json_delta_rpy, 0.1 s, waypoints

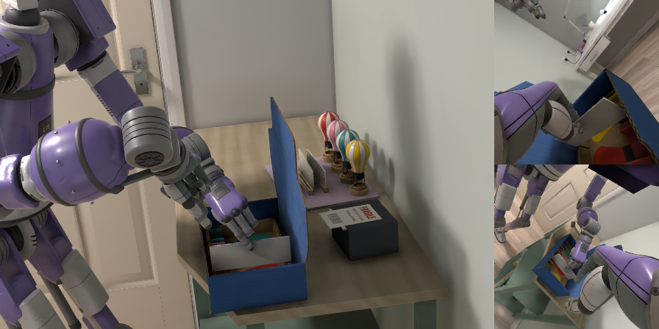R 508 -301 271, 38 17 -91, -41 91 0, 18, tips 15 24 125, 15 70 126, 6 43 74, -10 40 66. L 505 -79 93, 46 5 -89, -54 80 -24, 0, tips 14 -42 124, 17 -53 126, 6 -45 63, -10 -43 55. Base. Camera 928 -1326 815, -29 88 -39, 96 28 -9

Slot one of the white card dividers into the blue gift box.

{"right": {"position": {"x": 0.2, "y": 0.1, "z": 0.0}, "grip": 0.18, "thumb": {"thumb_x": 0.1, "thumb_y": 0.1, "thumb_z": 0.0}, "index": {"index_x": -0.1, "index_y": -0.2, "index_z": -0.1}, "middle": {"middle_x": -0.1, "middle_y": -0.5, "middle_z": -0.4}, "ring": {"ring_x": 0.0, "ring_y": 0.0, "ring_z": 0.1}}, "left": {"position": {"x": -0.2, "y": 0.0, "z": -4.4}, "rotation": {"roll": 0.3, "pitch": 0.1, "yaw": -0.3}, "thumb": {"thumb_x": 7.4, "thumb_y": -26.2, "thumb_z": -13.1}, "index": {"index_x": 4.9, "index_y": 28.2, "index_z": -14.9}, "middle": {"middle_x": 0.0, "middle_y": 0.0, "middle_z": -0.1}, "ring": {"ring_x": 0.0, "ring_y": 0.9, "ring_z": 0.8}}, "base": {"forward": -0.1, "left": -0.3, "turn_left": 0.0}}
